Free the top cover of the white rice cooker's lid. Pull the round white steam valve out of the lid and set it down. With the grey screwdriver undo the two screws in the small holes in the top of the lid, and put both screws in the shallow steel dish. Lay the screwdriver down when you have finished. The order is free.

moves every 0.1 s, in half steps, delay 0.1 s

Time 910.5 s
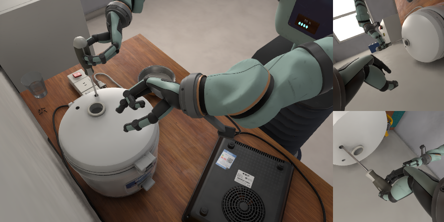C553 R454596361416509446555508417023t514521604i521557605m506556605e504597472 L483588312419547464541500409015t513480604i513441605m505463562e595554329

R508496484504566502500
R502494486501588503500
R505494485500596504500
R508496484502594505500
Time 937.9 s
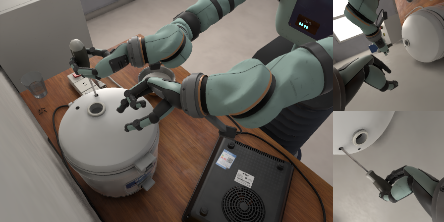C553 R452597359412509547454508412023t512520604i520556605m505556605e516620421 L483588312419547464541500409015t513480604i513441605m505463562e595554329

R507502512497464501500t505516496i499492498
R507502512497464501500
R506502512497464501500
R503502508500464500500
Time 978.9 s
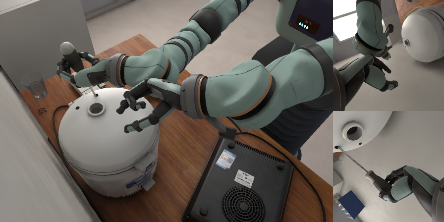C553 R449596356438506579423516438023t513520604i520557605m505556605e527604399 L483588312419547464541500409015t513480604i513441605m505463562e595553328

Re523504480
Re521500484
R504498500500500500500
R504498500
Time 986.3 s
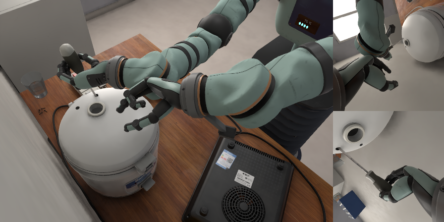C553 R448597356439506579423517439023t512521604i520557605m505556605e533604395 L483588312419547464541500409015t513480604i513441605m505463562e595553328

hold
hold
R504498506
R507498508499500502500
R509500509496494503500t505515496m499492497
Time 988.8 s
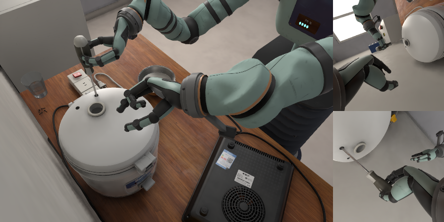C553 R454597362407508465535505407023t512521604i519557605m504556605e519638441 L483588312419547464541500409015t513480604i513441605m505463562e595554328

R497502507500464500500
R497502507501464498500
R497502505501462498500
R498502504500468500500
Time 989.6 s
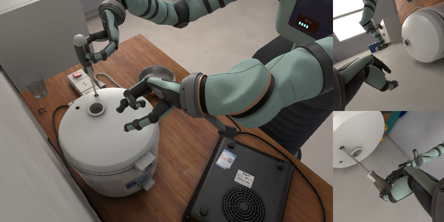C553 R454597363426508433567505426023t512521604i519557605m504556605e512629452 L483588312419547464541500409015t513480604i513441605m505463562e595554329

R503500499e511516463
Re526532428
Re534530412
R504500497e539518406
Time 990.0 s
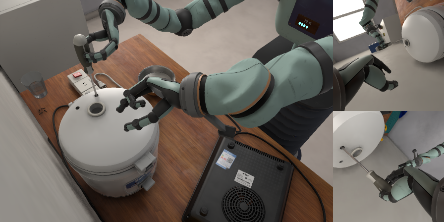C553 R453597363426508433568505427023t513521604i519557605m504556605e514633445 L483588312419547464541500409015t513480604i513441605m505463562e595554328

Re540506404
Re540494404
R503500499e540482404
Re538470407
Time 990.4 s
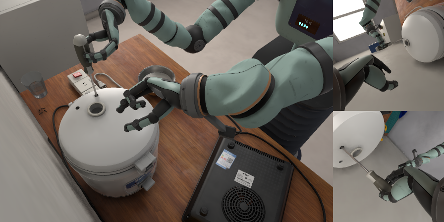C553 R454597363427508433568505427023t513521604i519557605m505556605e523635425 L483588312419547464541500409015t513480604i513441605m505463562e595554328

Rt503515496e536460415
R504496497
R504490497503502499500
R502490496503518499500e508510497
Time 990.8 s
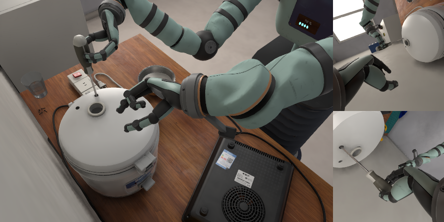C553 R454597362426508433568505427023t513520604i519557605m505556605e530628410 L483588312419547464541500409015t513480604i513441605m505463562e595554329

R503492493504538497500e522528500
R503496488504556495500e531538504
R503496484506572496500e530536506
R502496481507580499500e523524502
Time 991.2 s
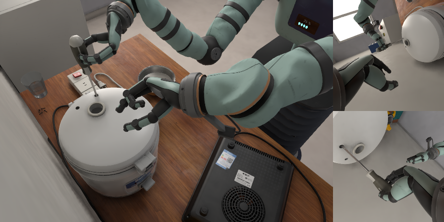C553 R452596361409513461540506408023t514520604i519557605m505556605e534633410 L483588312419547464541500409015t513480604i513441605m505463562e595554328

R499496479506580501500t501515496e512506494
R497498479507580503500e498484486
R494498480507580503500e486462478
R492498480507580503500e475436470
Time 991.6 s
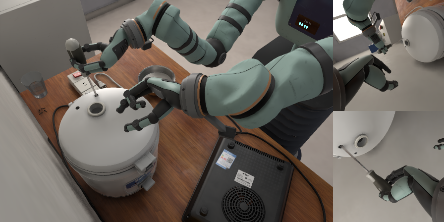C553 R451596359403513522480513403023t513520604i519557605m505556605e536635409 L483588312419547464541500409015t513480604i513441605m505463562e595554329

R490498484506580505500e477410456
R490496489506572505500e489396446
R494494490507558503500e496378445
R498494495504538502500
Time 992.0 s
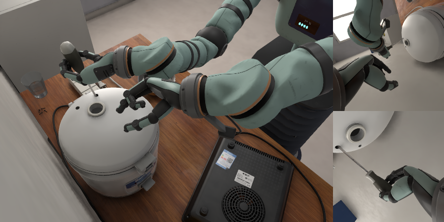C553 R449597356430508571431516430023t512520604i519556605m505556605e533617399 L483588312419547464541500409015t513480604i513441605m505463562e595554328

R502494501502516501500
R503500504
R503504504
R503504504
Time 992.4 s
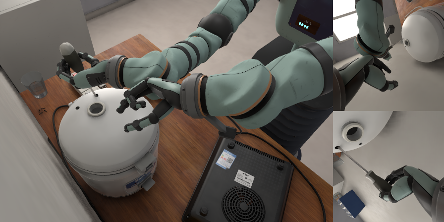C553 R449597356439506579422517439023t512520604i519556605m505556605e533604395 L483588312419547464541500409015t513480604i513441605m505463562e595553328

hold
R503500504
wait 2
R504498506
R507498508497500501500
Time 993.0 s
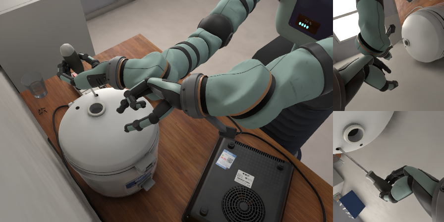C553 R449597356439506579423517439023t511520604i519556605m505556605e533605395 L483588312419547464541500409015t513480604i513441605m505463562e595554328

R509500509495490502500
R512500512495476502500
R513500515495468502500
R513502515495464502500t505515496
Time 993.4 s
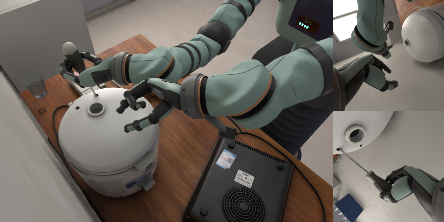C553 R450597357432508573428514432023t511520604i519556605m504556605e533615398 L483588312419547464541500409015t513480604i513441605m505463562e595554328

R511502514495464502500
R511502514495466502500
R509504513496466503500
R508504515496464503500
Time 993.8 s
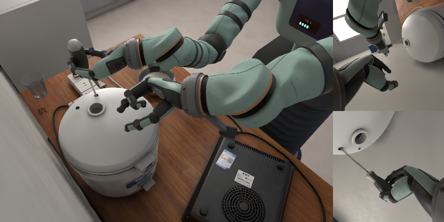C553 R452597359415509551449509414023t512520604i519557605m504556605e534629406 L483588312419547464541500409015t513480604i513441605m505463562e595554328

R508502515496464503500
R508504515496466503500
R505504513497464501500
R502504510500464500500
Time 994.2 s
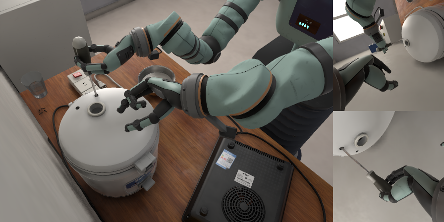C553 R454597361404508527474506404023t512520604i519557605m504556605e533638415 L483588312419547464541500409015t513480604i513441605m505463562e595554328

R500502509500464500500
R498502508501464498500
R498504508501464498500
R500502509500462500500
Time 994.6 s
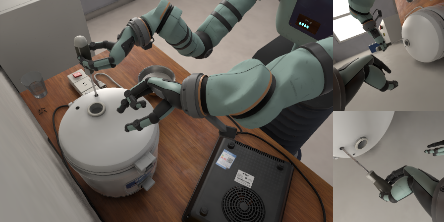C553 R454597361400508500500505400023t512520604i519557605m504556605e528640426 L483588312419547464541500409015t513480604i513441605m505463562e595554328

R498502508500462500500
R498502508501462498500
R499502506501462498500
R499502506501464498500
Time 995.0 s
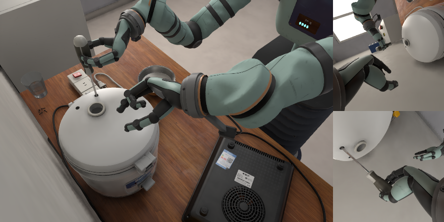C553 R454597362404508473528505404023t512520604i519557605m504556605e521638438 L483588312419547464541500409015t513480604i513441605m505463562e595554328

R499502506501464498500
R497502507500462500500
R497502507500462500500
R497502505501464498500
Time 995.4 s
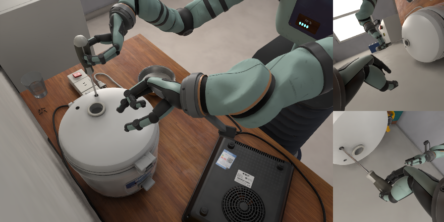C553 R454597362415508448552505415023t512520604i519557605m504556605e514633449 L483588312419547464541500409015t513480604i513441605m505463562e595554328

R498502504500472500500
hold
hold
R502500501
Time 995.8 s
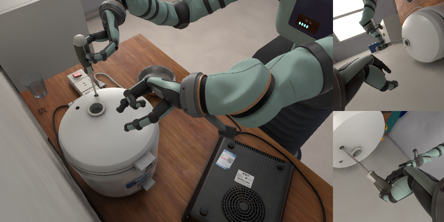C553 R454597363426508433567505426023t512520604i519557605m504556605e512629452 L483588312419547464541500409015t513480604i513441605m505463562e595554328

R502500501e509512473
Re524528436
Re533528414
R504500497e535520408
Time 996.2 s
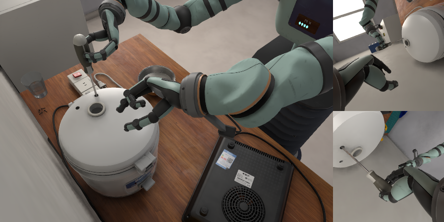C553 R453597363426508433567505426023t513520604i519557605m504556605e514632446 L483588312419547464541500409015t513480604i513441605m505463562e595554328

Re537508405
Re540496404
R503500499e539482406
Re537472409
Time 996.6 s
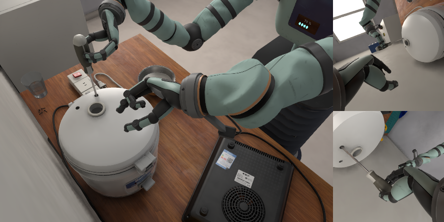C553 R453597363426508433568505427023t513520604i519557605m504556605e523635426 L483588312419547464541500409015t513480604i513441605m505463562e595554329

R503500499e535460413
R503498499e526464437
R504492497e507480477
R504490497504512497500e504504500
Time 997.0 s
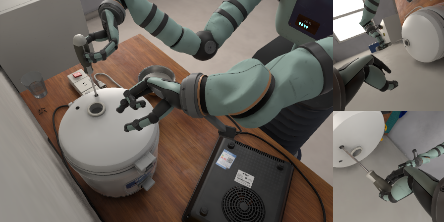C553 R453597363426508433568505427023t513520604i519557605m505556605e530628409 L483588312419547464541500409015t513480604i513441605m505463562e595554329

R503492495504530497500t502515497e516524503
R503494488504550497500e530538503
R503494484506568496500e533540505
R502496481507578499500e527530504
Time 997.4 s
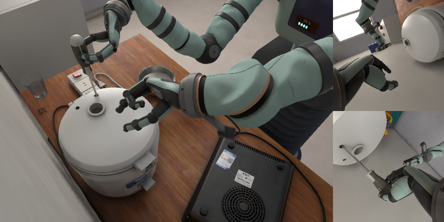C553 R453596362414511451550506414023t514520604i519556605m505555605e534633409 L483588312419547464541500409015t513480604i513441605m505463562e595554328

R499496479506580501500e517512497
R497498479506580501500e503490488
R497498479507580503500t501515496m501494498e489470481
R494498480507580503500e476446475
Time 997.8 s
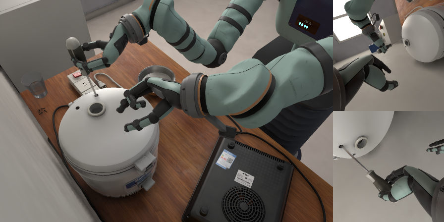C553 R451596359401514509492511401023t513520605i519556605m505555605e537635408 L483588312419547464541500409015t513480604i513441605m505463562e595554329

R490498484506582505500e473418460
R488496488506576505500e483398447
R492496489507562503500
R496494494505544503500
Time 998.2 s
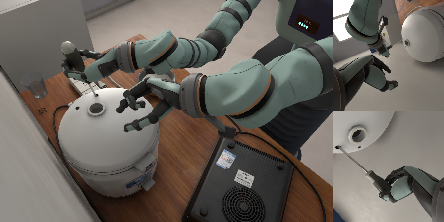C553 R449597357424509564437515424023t513520605i520556605m506556605e533619400 L483588312419547464541500409015t513480604i513441605m505463562e595554328

R501494498502522501500
R504498502
R502504505501500498500
R502504505
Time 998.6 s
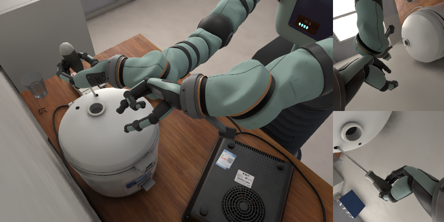C553 R449596356439506579423516439023t512520605i520556605m506556605e533604394 L483588312419547464541500409015t513480604i513441605m505463562e595553328

R503502504
hold
hold
hold
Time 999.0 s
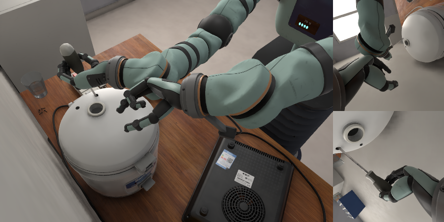C553 R448597356439506579423517439023t512520604i519556605m506556605e533605395 L483588312419547464541500409015t513480604i513441605m505463562e595554328

hold
R505498507497500501500t504515496m499493498
R508498511495494502500
R512500512495480502500
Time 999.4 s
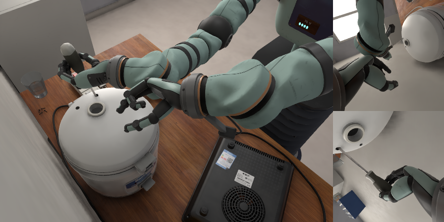C553 R449597356438507578423516438023t512520604i519556605m506556605e533606395 L483588312419547464541500409015t513480604i513441605m505463562e595554328

R514500513495470502500
R514502513495466502500
R513502515495464502500
R511502514495464502500
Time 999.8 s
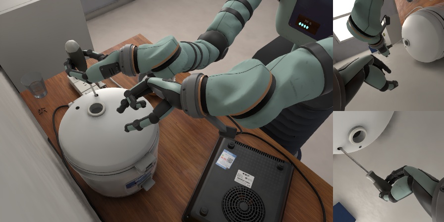C553 R451597358422509562439511421023t512520604i519556605m505556605e534622401 L483588312419547464541500409015t513480604i513441605m505463562e595554328

R509504513496464503500
R509504513496466503500
R508504515497466501500
R508504515497464501500
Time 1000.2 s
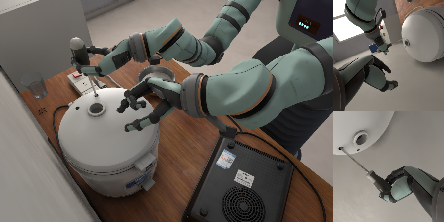C553 R453597360408509538462507408023t512520604i519557605m505556605e534633409 L483588312419547464541500409015t513480604i513441605m505463562e595554328

R506504514496464503500
R504504511497464501500
R500502509500464500500
R498502508501462498500
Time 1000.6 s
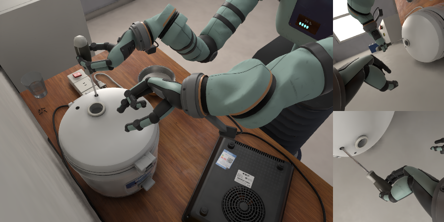C553 R454597361401508512488505401023t512520604i519557605m505556605e532640419 L483588312419547464541500409015t513480604i513441605m505463562e595554328

R499504506501462498500
R501502507501464498500
R500502509501464498500
R498502508500462500500
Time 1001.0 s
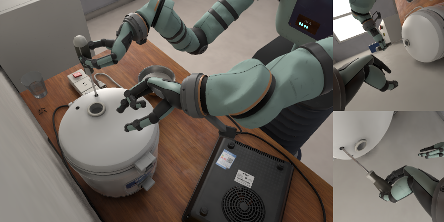C553 R454597362401508486515505401023t512520604i519557605m505556605e525640430 L483588312419547464541500409015t513480604i513441605m505463562e595554328

R498504508500462500500
R498502508501462498500
R497502505501462498500
R497502505501462498500
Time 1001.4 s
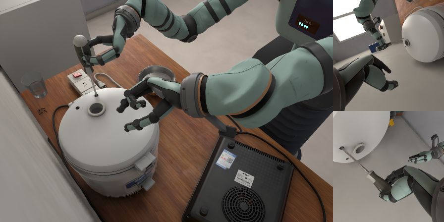C553 R454597362409508459541505409023t512520604i519557605m505556605e518637443 L483588312419547464541500409015t513480604i513441605m505463562e595554328

R497502505501462498500
R497502505500464500500
R500502504500470500500
R501500503500482500500t505515496m500492497
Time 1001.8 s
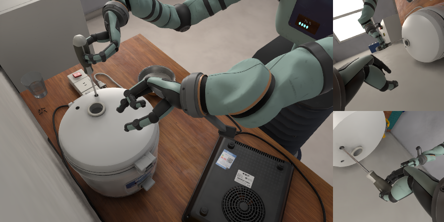C553 R454597363423508437564505423023t512520604i519557605m505556605e513631450 L483588312419547464541500409015t513480604i513441605m505463562e595554328

hold
hold
hold
Re507506481
